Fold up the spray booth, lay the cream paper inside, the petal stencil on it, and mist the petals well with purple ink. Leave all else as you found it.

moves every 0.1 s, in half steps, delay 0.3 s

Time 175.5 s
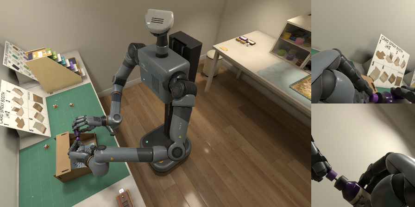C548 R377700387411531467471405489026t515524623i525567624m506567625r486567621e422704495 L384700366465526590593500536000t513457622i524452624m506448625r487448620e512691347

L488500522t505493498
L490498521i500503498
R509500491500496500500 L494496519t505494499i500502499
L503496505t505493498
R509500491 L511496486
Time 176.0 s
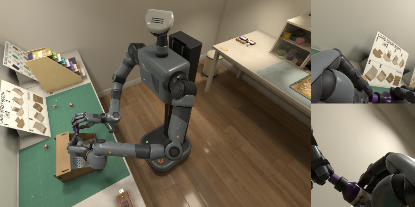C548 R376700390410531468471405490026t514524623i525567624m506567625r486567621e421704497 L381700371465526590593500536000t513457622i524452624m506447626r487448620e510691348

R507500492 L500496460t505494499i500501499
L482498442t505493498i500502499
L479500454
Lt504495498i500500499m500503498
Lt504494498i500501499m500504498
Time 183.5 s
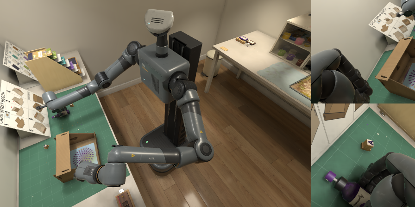C548 R314741447512597479457524587033t515521624i526570625m506570625r485570621e404680466 L417682317466594508591535477000t513460622i524452624m506449625r487448620e537666333

Ri500503500
Rt501500500i500503500
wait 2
Ri500503500
hold
R501492502
R500470500
R500452500i500499500
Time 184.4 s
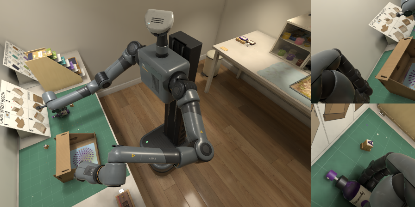C548 R314741447512597479457524587051t517513623i527580624m506581625r484580621e404680466 L417682317466594508591535477000t513460622i524452624m506449625r487448620e537666333

R504448503
R510452506501496502500
R518458509506486508500
R526466512511478512500e528554537
R532470515513474513500
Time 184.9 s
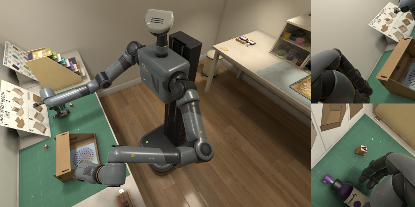C548 R314732448512597479457524587052t517513623i527581625m506581625r484580621e405681467 L417682317466594508591535477000t513460622i524452624m506449625r487448620e537666333

R535472516513474513500
R538472517512474514500
R538472517512474514500
R536472518513474513500
R536472518513474513500
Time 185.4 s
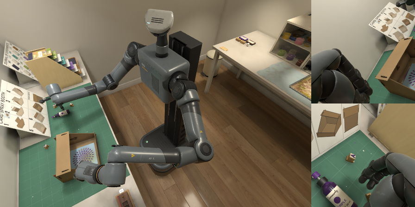C548 R322722452503600491437508577051t517513623i527581625m506581625r484580621e415697479 L417682317466594508591535477000t513460622i524452624m506449625r487448620e537666333

R538474517513472513500
R536474518513474513500
R536472518512474514500
R536472518512474514500
R536474518513474513500
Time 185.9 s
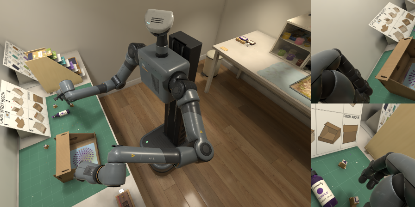C548 R332714456489599503419489558051t517513623i527581625m506581625r484580621e424705492 L417682317466594508591535477000t513460622i524452624m506449625r487448620e537666333

R530478516510480511500
R515490508504490504500
R503498501
hold
hold
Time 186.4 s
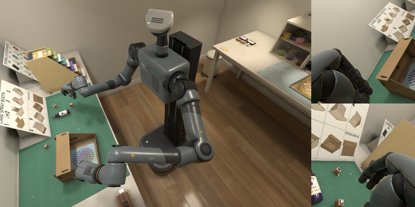C548 R340707461476597510411474538051t517513623i527581625m506581625r484580621e431709503 L417682317466594508591535477000t513460622i524452624m506449625r487448620e537666333

R500500500500500500500 L525494505t501500500i501491502m500499500r500498501
L550490511t501511502i501484503m500489501r499490502
L560488512t499524502i503471503m500479501r498480501
L555488511t501527500i503472500m500475500r498477500
L532494506t501519500i502479499m500485499r499484499
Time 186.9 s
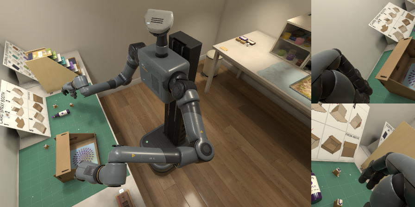C548 R340708461476597510411474537051t517513623i527581625m506581625r484580621e431708503 L421681318466594508591535477000t514460622i524449625m506448625r487447621e542665334

Li501490497m500490499r499490499
Lt501503500i500496498r499495499
L499500498t501500500
hold
Lt501499500
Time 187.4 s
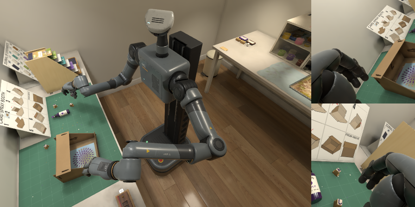C548 R340707461476597510411474537051t517513623i527581625m506581625r484580621e431708503 L430679320466594508591535477050t515488623i527420626m506423625r485423621e549664336

hold
L498500501499500498500t501499500i500501499
hold
hold
hold
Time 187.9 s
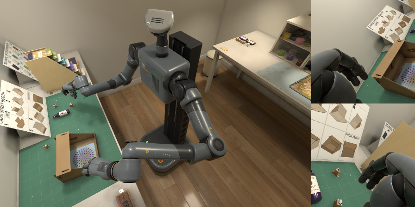C548 R340707461476597510411474537051t517513623i527581625m506581625r484580621e431708503 L430679319466594508591535477052t516488623i527419625m506420625r484420621e549664335

hold
hold
hold
hold
hold
hold
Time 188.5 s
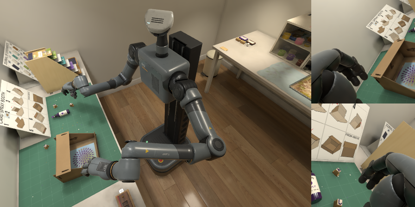C548 R340707461476597510411474537051t517513623i527581625m506581625r484580621e431708503 L430679319467594508591534477051t517487623i527420624m506420625r484420621e549664335

hold
hold
hold
hold
hold
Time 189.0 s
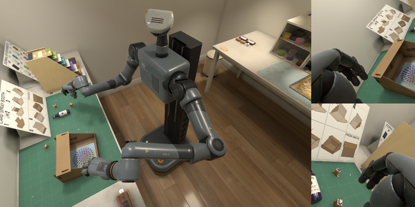C548 R340707461476597510411474537051t517513623i527581625m506581625r484580621e431708503 L430679319467594508591534477051t517487623i527420624m506420625r484420621e549664335

done
